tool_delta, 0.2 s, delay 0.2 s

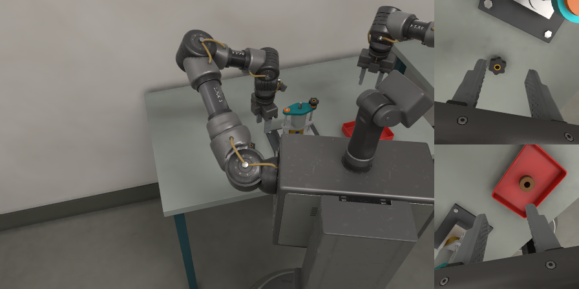R 510 940 1123, 0 100 0, 91 0 -42, 46. L 129 1051 1035, 0 100 0, 42 0 -91, 48. Base. Camera 1172, -3 74 67, 100 4 0

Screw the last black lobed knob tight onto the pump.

R500500500 L459492570500500489500
